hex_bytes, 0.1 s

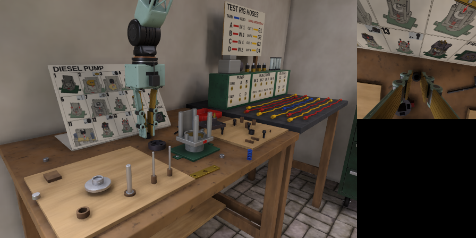R -115 261 801, 0 100 0, 72 0 70, 23. Camera 283, 0 26 97, 100 -1 0

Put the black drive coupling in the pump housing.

7F37FF774800800800EA6
